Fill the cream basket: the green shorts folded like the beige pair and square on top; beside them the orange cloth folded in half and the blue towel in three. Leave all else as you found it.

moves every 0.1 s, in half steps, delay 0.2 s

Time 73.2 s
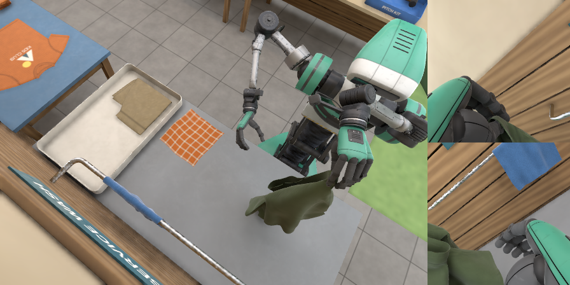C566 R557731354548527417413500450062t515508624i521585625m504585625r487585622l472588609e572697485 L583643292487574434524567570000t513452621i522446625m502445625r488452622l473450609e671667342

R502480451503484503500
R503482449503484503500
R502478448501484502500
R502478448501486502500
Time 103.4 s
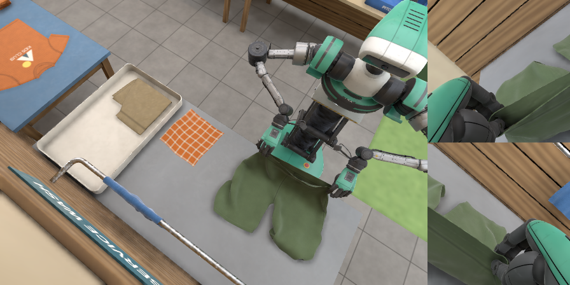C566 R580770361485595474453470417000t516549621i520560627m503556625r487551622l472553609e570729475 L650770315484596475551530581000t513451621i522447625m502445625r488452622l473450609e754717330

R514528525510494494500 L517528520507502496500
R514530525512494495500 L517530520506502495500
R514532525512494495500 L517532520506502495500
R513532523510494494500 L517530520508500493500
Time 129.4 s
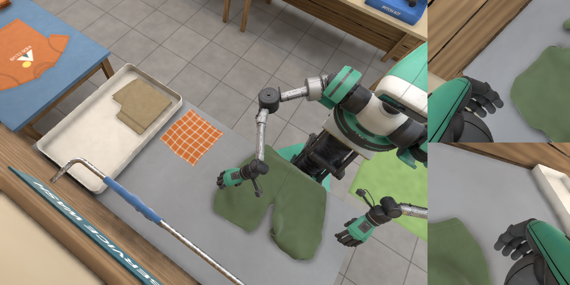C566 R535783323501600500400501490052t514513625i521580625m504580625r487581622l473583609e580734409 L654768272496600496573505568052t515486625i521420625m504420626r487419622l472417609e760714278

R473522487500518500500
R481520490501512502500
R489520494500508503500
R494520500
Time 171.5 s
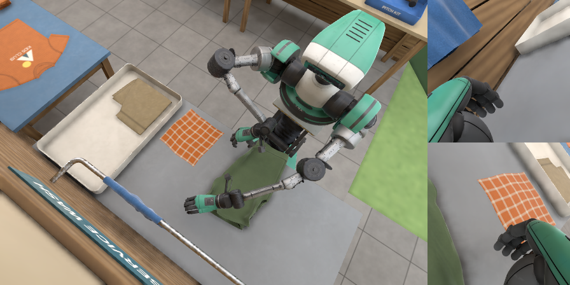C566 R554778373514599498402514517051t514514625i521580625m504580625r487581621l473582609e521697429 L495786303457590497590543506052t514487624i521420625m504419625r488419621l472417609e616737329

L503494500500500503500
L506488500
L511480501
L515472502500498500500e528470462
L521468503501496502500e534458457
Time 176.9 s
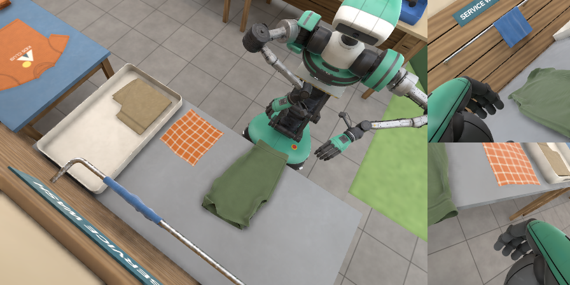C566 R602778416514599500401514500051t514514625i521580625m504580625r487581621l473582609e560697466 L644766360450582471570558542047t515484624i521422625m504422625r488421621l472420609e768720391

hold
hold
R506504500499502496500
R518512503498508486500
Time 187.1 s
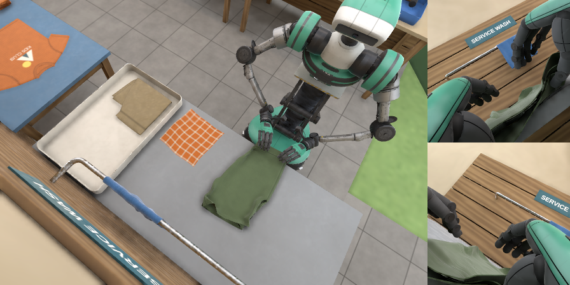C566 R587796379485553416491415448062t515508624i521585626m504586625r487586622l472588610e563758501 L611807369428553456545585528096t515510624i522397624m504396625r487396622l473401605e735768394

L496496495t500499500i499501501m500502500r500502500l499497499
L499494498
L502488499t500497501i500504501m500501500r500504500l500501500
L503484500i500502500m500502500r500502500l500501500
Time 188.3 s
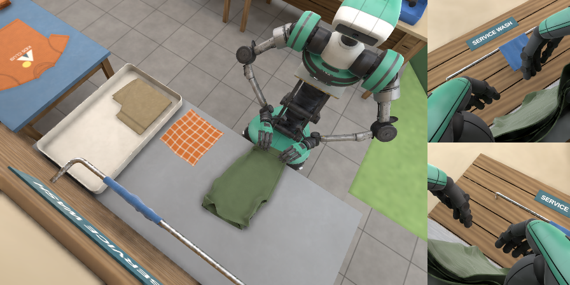C566 R587796379485553416491415448062t515508624i521585626m504586625r487586622l472588610e563758501 L609799367428553455545585528077t515497626i521406626m504403625r488405622l472403606e736766392

Li500498499l500499500
Lm500499500r500498500
Lm500499500
hold
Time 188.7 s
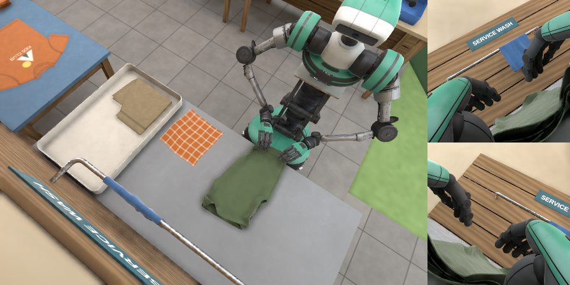C566 R587796379485553416491415448062t515508624i521585626m504586625r487586622l472588610e563758501 L609798367428553455545585528081t515501625i521405625m504405625r487404622l472404607e736766392

hold
hold
L499498498
hold
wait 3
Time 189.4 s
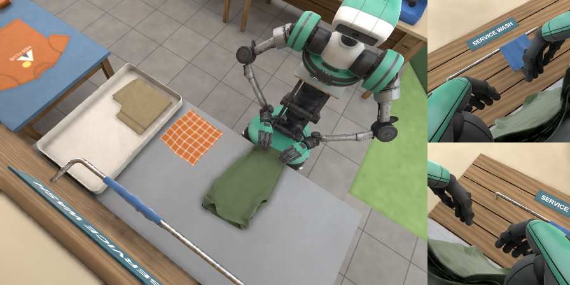C566 R587796379485553416491415448062t515508624i521585626m504586625r487586622l472588610e563758501 L609798366428553455545585528083t515502625i521404625m504404625r487404622l472405607e736766392

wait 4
R500500500i500501500r500498500l500498500 L501502502t500497500i500502500m500503500r500502500l500501500
R500502503502502499500t500507500i500497500m500498500r500495500l500495500 L504502502t500494501i500504501m500502500r500506500l500504502
R500504503t500502500i500499500r500498500l500500499 L504504502t500499500i500503500r500502500l500502501
R500504503t500504500i500496500m500495500r500496500l500498499 L503502503t500497500i500505500m500505500r500505500l500502501
R501504502t500503500i500496500m500495500l500498500 L503504503t500499499r500504500
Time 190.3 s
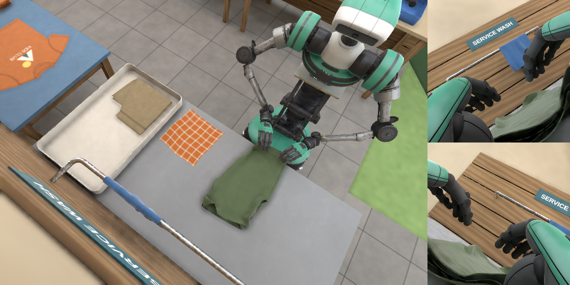C566 R587797379485553417490415448058t515511625i521584626m504585625r487582622l472584610e563758501 L609798366428553455545585528077t515499625i521407626m504406625r488408622l473408608e736766392

R503504503t500504500i500496500m500495500r500496500l500495500 Lt500496500i500505500m500505500r500505500l500504501
Rt500502500i500499500m500499500r500496500l500496500 L503504500t500497500i500505500m500505500r500504500
R500502503t500511498i500494499m500497499r500495500l500495500 L504502502t500496500i500505500m500505500r500505500l500504500
R500504503t500501500i500497500m500497500r500498500l500498500 L504504502i500504500m500505500r500504500l500503500
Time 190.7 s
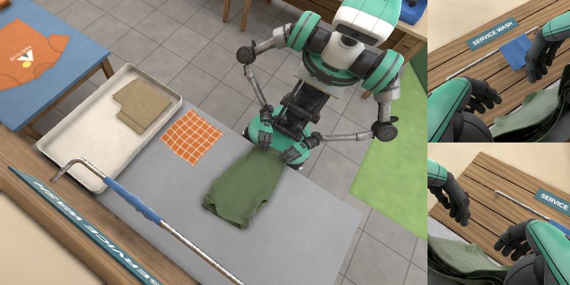C566 R587798379484553417490415448050t515514625i521580626m504579625r487578622l472580609e563759502 L610799367428553455545585528068t515496625i521414625m504412625r488413622l473412609e736766393

R501504504t499504500i500495500m500495500r500497500l500497500 L503502503t500495500i500505500m500505500r500505500l500504500
R501504504t500501500i500499500m500500501r500497500l500497500 L503504503m500505500r500504500l500503500
R500504503t500511498i500494499m500498499r500496500l500496500 L503502503t500494500i500505500m500505500r500505500l500504500
R500504503t500501500i500498500m500497500r500498500l500498500 L504504502t500496500m500504500r500504500l500504500
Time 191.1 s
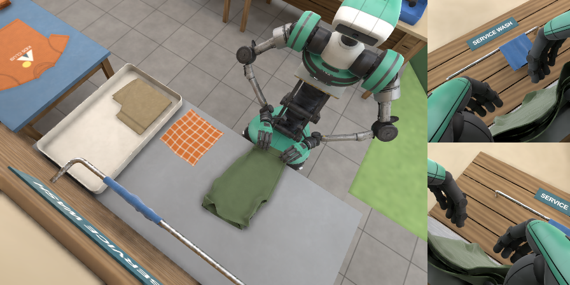C566 R587798380484553417490415448041t515519624i521575626m504575625r487575622l472576609e563759502 L610800367428553455545585528058t515492625i521419625m504418625r488418622l473417609e737766393

R501504502t500502501i500496500m500495500r500497500l500497500 L504504502t500494500i500505500m500505500r500505500l500504500
R501504502t500501501i500497500m500496500 L504504502i500504500m500504500r500504500l500504500
R500502503t500505500m500499500r500496500l500496500 Lt500496500i500505500m500505500r500505500l500504500
R501502504t501518495i500491498m500495498r500495500l500495500 L504502502t500495500i500504500m500504500l500504500
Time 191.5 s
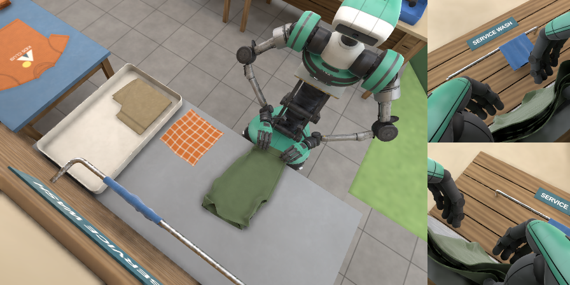C566 R587799380484553417490415448032t515523624i521570625m504571625r487570622l472572609e564759502 L611801368428553456545585528045t515485625i521425625m504425625r488425622l473422609e737766393

R501504504t500503500i500496500m500495500 L504504502t500495500i500505500m500505500r500505500l500504500
Rt499499501i500498501 L504504502t500495500m500504500l500504500
R501502502t499497502i500499501m500497501r500497500l500497500 L503504503t500494500i500505500m500505500r500505500l500504500
R501502502t500503500m500499500r500496500l500496500 Lt500494500m500504500l500504500
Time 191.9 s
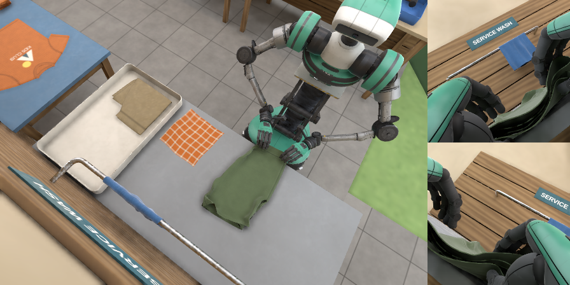C566 R587800381484553417490415448019t516532623i521564625m504567625r487566622l472568609e564759502 L612802368428553455545585528035t515480625i521430625m504430625r488430622l473427609e737766393

R500504503t502518494i500491497m500495498r500495500l501495500 L503502503t500494500i500505500m500505500r500505500l500505500
R500504503t500503500i500497500m500496500r500498500l501498500 L504502502t500494500l500505500
R500504503t500506498i500497499m500498499r500498500l500498500 L504504502t500494498i500503499m500502499r500505500l500506500
R501504502t502517493i500491497m500496498r500498500l500498500 L503504500t501482494i500509497m500505498r500507500l500507500
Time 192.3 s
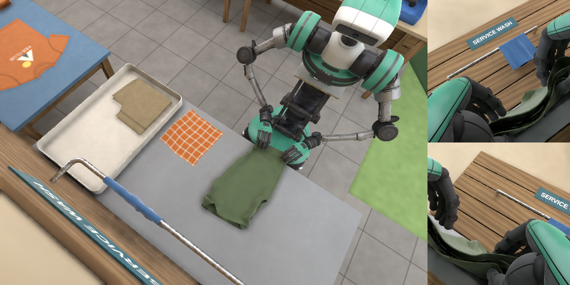C566 R588801381484553417490415448007t516539622i521559624m504563624r487561622l472563609e564759502 L612802368428553455545585528023t515473625i521436626m504436625r488435622l472433609e738767393

R501502502t504532483i499482492m500491496r500497500l500497500 L503504500t499496500i500504500m500505500r500504500l500504500
R501502504i499483493 L503502503m500503501r500503500l500503500
R501504504 L503502503t499503502i500501501m500503501r500504500l500504500
Rt504528485i499482493m501493498r500498500l500499500 L504502502t500497500i500504500m500505500r500505500l500506500
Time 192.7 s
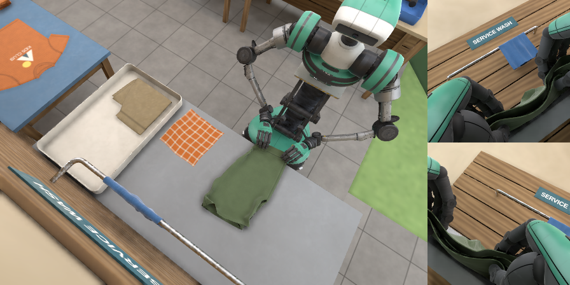C566 R588802382484553417490415448002t516542621i521559624m504559623r487558622l472560609e564760503 L613803369428553456545585528008t515464623i521441625m504441625r488441622l472439609e738767394

R500504503t504528484i499481492l500498500 L504504502t500495500i500504500m500505500r500506500l500506500
Rt504529484i499480492m501492497r500498500l500498500 Li500505500m500505500r500506500l500506500
Rm500491497r500498500l500498500 Lt500495500i500505500m500506500r500506500l500506500
Ri501479492 Lt500494499i500506499m500507499r500505499
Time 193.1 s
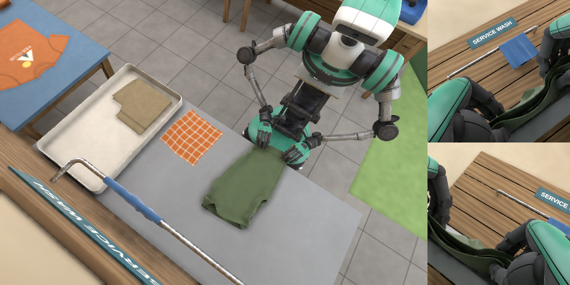C566 R588803383484553417490415448001t516543621i519559624m505559624r487556622l472558609e564760503 L614804369428553456545585528005t515464625i521444626m504445626r488448622l472447610e738767394

Rt505529484m500491497l500499500 Lt500496500i500507499m500507499
Rt504530483i500478491r500498500l500499500 Lt500497499i500507498
Rm501490496l500498500 Lt501490497i500505498m500505497
Rt503530483m501489495 Lt502472490i499512495m501509495
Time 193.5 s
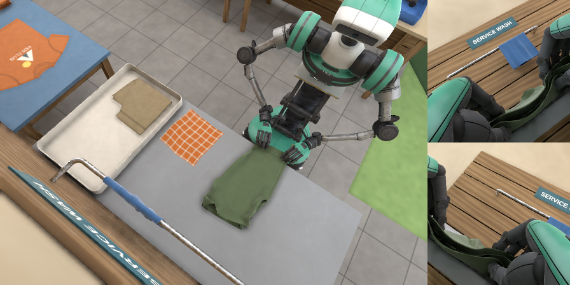C566 R588803383484553417490415448000t518544621i526558625m504559625r487555622l472557609e564760503 L614804369428553456545585528003t515466626i521447626m504449627r487453621l472451610e738767394

Ri491482492 Lt505458481i498518491m502513493
R500498500r500499500 Lt506453475i497522489m502515492
R500494497i495479490m500488495 L497494497m503514492
R496488493i502476490 L496488493t506455475m504514492
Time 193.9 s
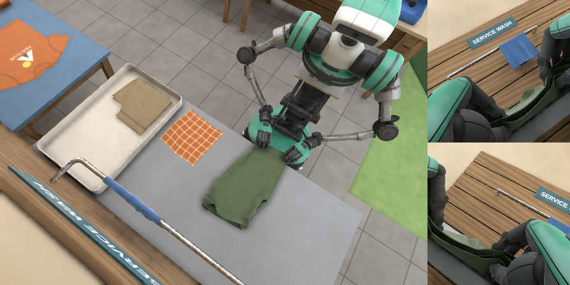C566 R588803382484553417490415448000t514545621i518560626m504559624r487554622l472555609e564760503 L614804369428553456545585528000t515464626i521448626m501450627r488453621l472451610e738767394

R492478488502500499500 L492478488502500499500e499490487
R488468484503500497500 L490470482503500497500
R483460478503500497500l500499500 L485460476503500497500t505455475
R479452473503500497500r500499499 L481452472503500497500i496525487
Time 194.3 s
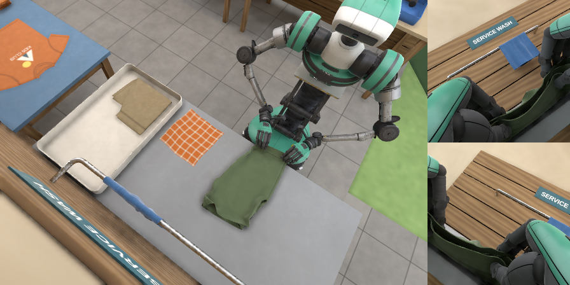C566 R587800381485554417490416447000t516545621i519560626m503558625r487553622l472555609e564759503 L612801367428554456545584529000t516463626i522447626m503450627r488453621l472451610e738766393

R479446467506500498500e484476488 L478444469505500496500
R477438464506502498500e483472483 L477438464506500498500
R475434463506502498500e483472480 L477434462506502498500
R474432461505502496500e483472480 L476432460505502496500
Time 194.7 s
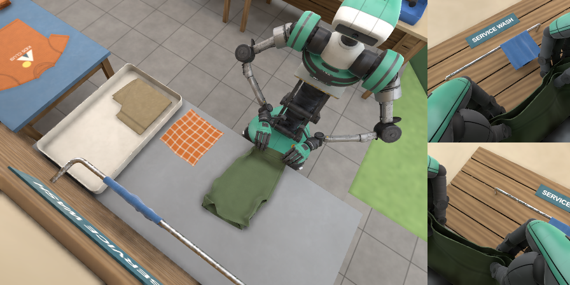C566 R582788374486557419488418444000t516545621i519560626m503558625r487552621l472554609e560754500 L608789360429557458547582532000t516463625i522447626m503449627r488453621l472451610e737762388

R473430460506500498500e483468478 L473428460505502496500
R472428458506500498500e483464475 L472426458506500498500
R473428460506502498500e483460472 L472426458506500498500
R473430460505502496500e486460469 L473428460506500498500
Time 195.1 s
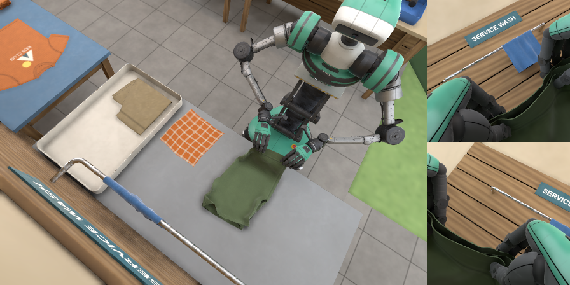C566 R576773365487561422485421441000t516545621i519560626m503558625r487552621l472554609e557748495 L602774351430560461549580534000t516463626i522447626m503449627r488453621l472451610e733755381

R474430461503500497500e488460471 L474430461506502498500
R475432463504500499500 L475434463
R475436463503502500500 L475436463
R473434463498502501500t504530483 L474434461
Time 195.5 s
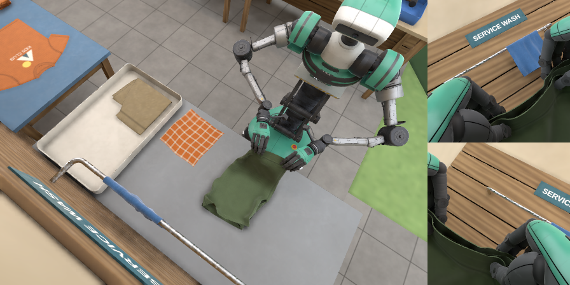C566 R571761358487563423484422439000t516545621i519560626m503558625r487552621l472554609e554741490 L597762344431562463551578536000t516463626i522447626m503449627r488453621l472451610e729748376

R473434460 L473434457e472454477
R470430457498502501500i501475489 L472430456498502501500e469452477
R468428454 L470430454e466452479
R469430453498502501500m501489495 L469430453498502501500e464450483
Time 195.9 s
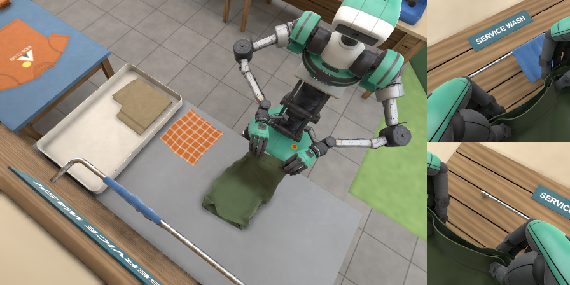C566 R565745348486563423483422439000t516545621i519560626m503558625r487552621l472554609e553732482 L590746334431562464551578536000t516463626i522447626m503449627r488453621l472451610e721737370

R469426453 L468426454
R470426457498502501500r500499500 L470426454498500501500
R473428460498502501500e510448462 L472428458498500501500
R474428461497502503500e512446465 L474428461
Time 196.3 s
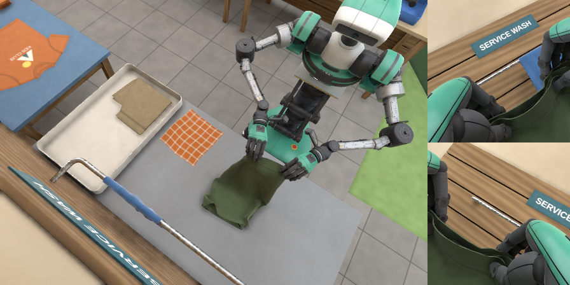C566 R558730338485562423483422440000t516545621i519560626m503558625r487552621l472554609e555723473 L583732324430561464551579535000t516463626i522447626m503449627r488453621l472451610e713727367

R478428466 L477430464497502500500
R481428472 L479430470
R486434481498502501500 L484434479497502503500
R489434488497502503500 L490434485
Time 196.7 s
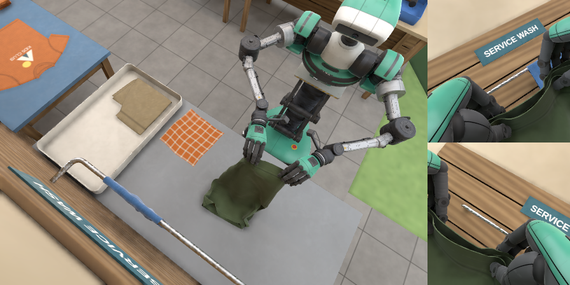C566 R553716331484561422483421441000t516545621i519560626m503558625r487551621l472554609e557712466 L578717316429561464551579533000t516463626i522447626m503449627r488453621l472451610e706714366

R496436493497502503500 L494436490497502503500
R497436497497504503500 L495436494497502503500
R500436500495504504500 L496436495495502504500
R500432500493502504500e509466498 L497432497495502504500
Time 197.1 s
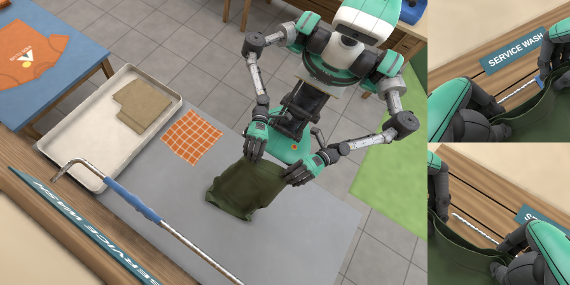C566 R551704328482559422483420443000t516545621i519560626m503558625r487551621l472554609e559706464 L576705313428559463550581531000t516463626i522447626m503449627r488453621l472451610e703707367

R500430500493502504500 L497432497494502502500
R500430500495504504500 L499432496493502504500
R500434500495504504500 L499436498494504505500
R500436500494504505500 L499440498494504505500
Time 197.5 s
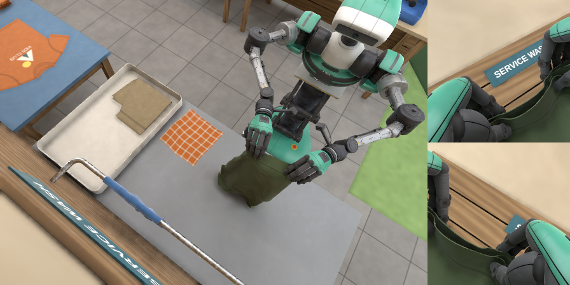C566 R551688328479555420484417447000t516545621i519560626m503558625r487551621l472554609e562697463 L575690312426555462548583526000t516463625i522447626m503449627r488453621l472451610e700695370

R500442500494504505500 L499442498495504504500
R501446502493502504500 L499448498495502504500
R501454502493502504500 L499454498495502504500
R500462500495502504500 L499464498495502504500
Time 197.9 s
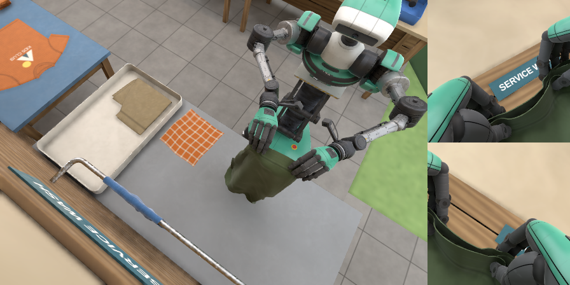C566 R551677328475552418486415450000t516545621i519560626m503558625r487551621l472554609e564693462 L575679311423552462547586522000t516463625i522447626m503449627r488453621l472451610e698689372

R500472500497502503500 L500472500
R501482502 L502484499
R501490502 L501490502
L500496503
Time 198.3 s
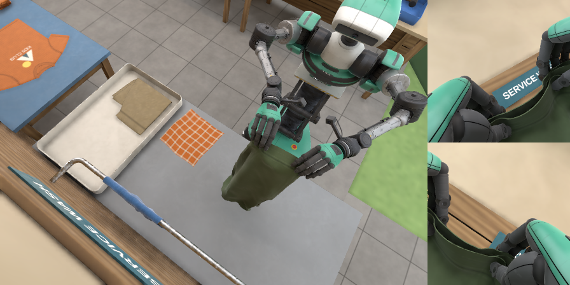C566 R550671328473549417487413453000t516545621i519560626m503558625r487551621l472554609e566691461 L574672311422549462545587520000t516463625i522447626m503449627r488453621l472451610e695684375

hold
hold
hold
hold
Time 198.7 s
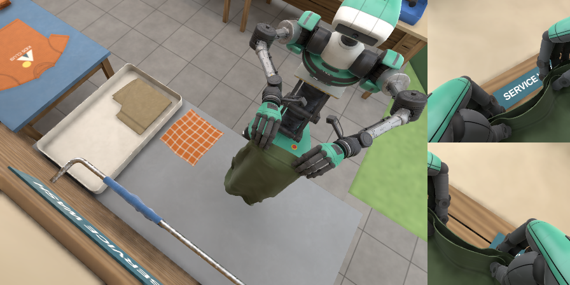C566 R550670328473549417487413453000t516545621i519560626m503558625r487551621l472554609e566690461 L574671311422549462545587520000t516463625i522447626m503449627r488453621l472451610e695683375

hold
hold
hold
hold
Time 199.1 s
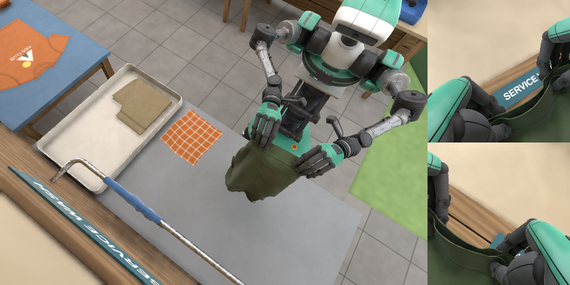C566 R550670328473549417487413453000t516545621i519560626m503558625r487551621l472554609e566690461 L574671311422549462545587520000t516463625i522447626m503449627r488453621l472451610e695683375

hold
hold
hold
hold
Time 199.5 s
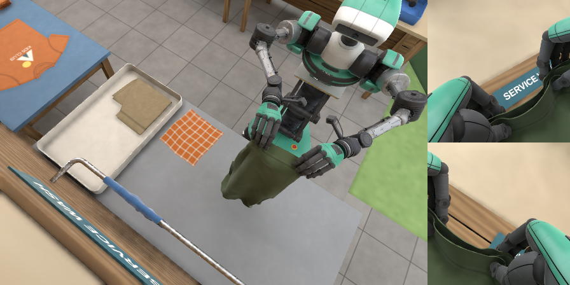C566 R550670328473549417487413453000t516545621i519560626m503558625r487551621l472554609e566690461 L574671311422549462545587520000t516463625i522447626m503449627r488453621l472451610e695683375

hold
hold
hold
hold
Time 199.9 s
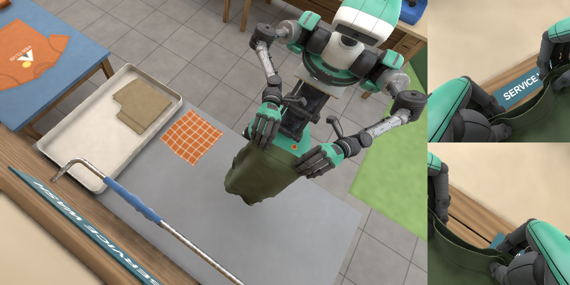C566 R550670328473549417487413453000t516545621i519560626m503558625r487551621l472554609e566690461 L574671311422549462545587520000t516463625i522447626m503449627r488453621l472451610e695683375

hold
hold
hold
hold
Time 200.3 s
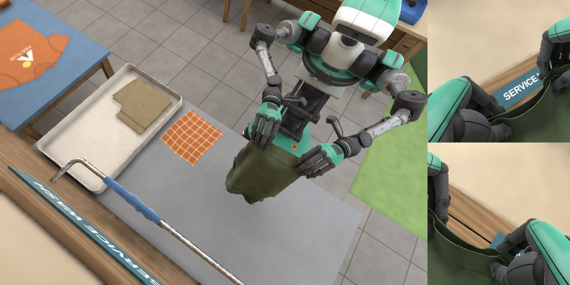C566 R550670328473549417487413453000t516545621i519560626m503558625r487551621l472554609e566690461 L574671311422549462545587520000t516463625i522447626m503449627r488453621l472451610e695683375

hold
hold
hold
hold
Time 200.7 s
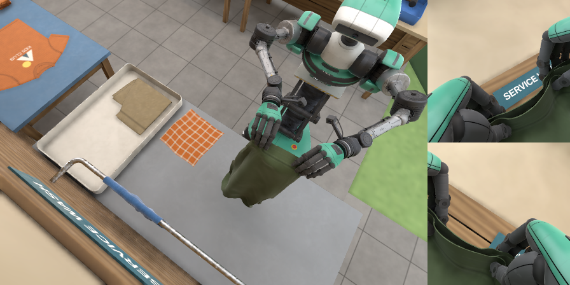C566 R550670328473549417487413453000t516545621i519560626m503558625r487551621l472554609e566690461 L574671311422549462545587520000t516463625i522447626m503449627r488453621l472451610e695683375

hold
hold
hold
hold
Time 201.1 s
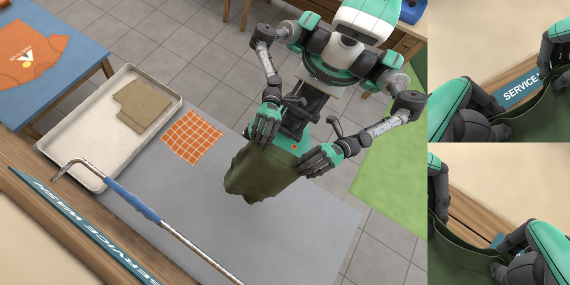C566 R550670328473549417487413453000t516545621i519560626m503558625r487551621l472554609e566690461 L574671311422549462545587520000t516463625i522447626m503449627r488453621l472451610e695683375

hold
hold
hold
hold
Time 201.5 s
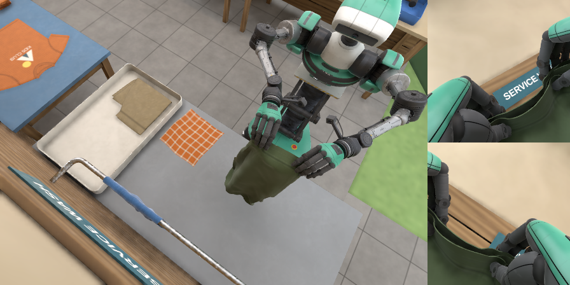C566 R550670328473549417487413453000t516545621i519560626m503558625r487551621l472554609e566690461 L574671311422549462545587520000t516463625i522447626m503449627r488453621l472451610e695683375

hold
hold
hold
hold
